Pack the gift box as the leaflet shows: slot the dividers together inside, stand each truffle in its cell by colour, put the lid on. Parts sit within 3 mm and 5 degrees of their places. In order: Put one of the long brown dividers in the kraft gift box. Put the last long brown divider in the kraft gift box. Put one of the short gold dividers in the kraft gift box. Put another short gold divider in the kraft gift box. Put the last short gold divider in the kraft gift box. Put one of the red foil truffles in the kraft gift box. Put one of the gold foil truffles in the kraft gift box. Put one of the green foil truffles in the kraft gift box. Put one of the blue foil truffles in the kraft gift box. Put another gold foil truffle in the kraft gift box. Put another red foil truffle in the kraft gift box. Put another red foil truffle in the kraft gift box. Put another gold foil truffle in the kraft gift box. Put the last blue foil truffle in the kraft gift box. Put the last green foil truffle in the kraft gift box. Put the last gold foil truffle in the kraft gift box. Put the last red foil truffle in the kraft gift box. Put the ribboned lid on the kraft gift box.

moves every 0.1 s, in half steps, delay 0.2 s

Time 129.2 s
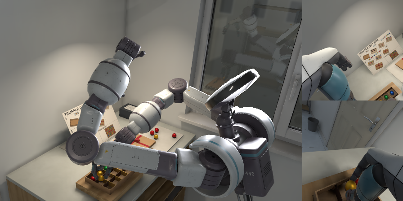C524 R457755559497600494401496485013t521534653i523580655m509555583e556663648 L467635572500600500577500436119t521514652i530370654m506370654e454653473

R500512500t502506499
hold
hold
hold
Rt500503499i500497499
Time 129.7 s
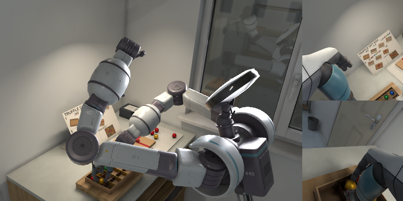C524 R457759559497600494401496485013t522534653i523580655m509555583e555666648 L467634572500600500577500436119t521514652i530370654m506370654e454653473

Rt499500500i500499500
Rt500499500i500501500
hold
Rt501499500i500501500
Rt501498500i500501500
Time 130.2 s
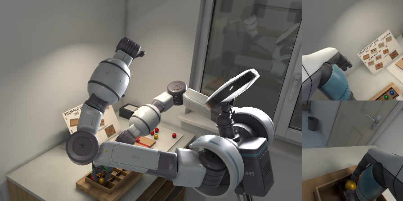C524 R457759559497600494401496485015t521533653i523581655m509555583e555666648 L467635572500600500577500436119t521514652i530370654m506370654e454653473

hold
Rt500498500
Rt500498500
hold
Rt500498500
R501490502
R501470504
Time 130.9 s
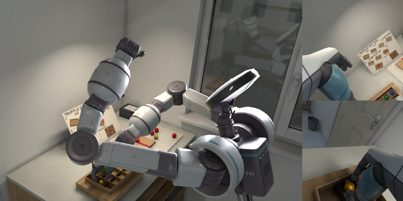C524 R457759559497600494401496485017t522532653i523582655m509555583e555666648 L467635572500600500577500436119t521514652i530370654m506370654e454653473

R509454524502504499500i500501500m500500501e517456512
R525454552502508499500t500502500m500499504e538454531
R539470579502512499500m500498505e560466549
R546490597502514499500t500503500m500499505
R543496604502514499500m500499504
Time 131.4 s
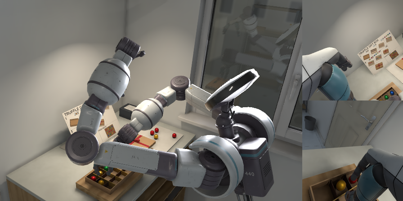C524 R460751566497600495401497489017t522531653i523583655m509554585e559659651 L467635572500600500577500436119t521514652i530370654m506370654e454653473

R548506603500514497500m500500503
R547504601502514499500m500500503
R547504601503514497500m500501502e577492543
R547504601503514497500e576490539
R547502601502516499500m499501501e579492536
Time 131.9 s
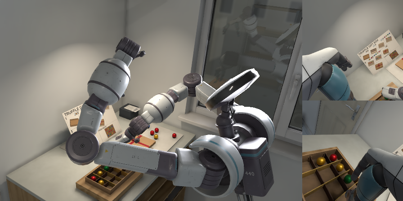C524 R473751593497600496400497502015t522533653i523583655m509553591e580658665 L467635572500600500577500436119t521514652i530370654m506370654e454653473

R547504601502516499500e578494532
R545502603503514497500
R547506601503514497500
R547506601502514499500
R547504601502514499500e578498519
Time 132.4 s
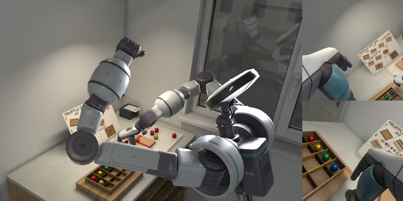C524 R485751619498600498401498515015t522533653i523583655m508554592e600657675 L467634572500600500577500436119t521514652i530370654m506370654e454653473

R547502601502514499500e574494515
R547502601504516499500e573498513
R547504601504516499500e571504511
R547504601502514499500e569506508
R545504603502514499500e570502507
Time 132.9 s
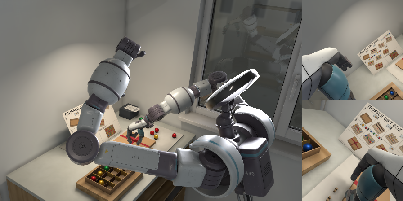C524 R498752645498600500404498528015t522533653i523583655m508554592e621657680 L467635572500600500577500436119t521514652i530370654m506370654e454653473

R545504603502516499500e562502503
R547502601503516497500e558502502
R547504601503514497500e557502500
R547506601503514500500e554508500
R545504603503514500500e553504498
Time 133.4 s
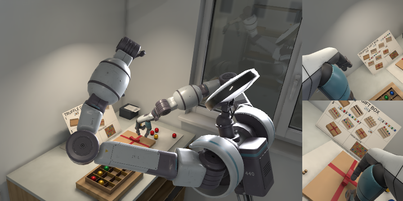C524 R510753672499600502409499541015t522533653i523583655m508554592e639658681 L467634572500600500577500436119t521514652i530370654m506370654e454653473

R548508600502514499500
R541502598503512500500
R543520591502510499500
R534520576e526526500
R523514554e523526499
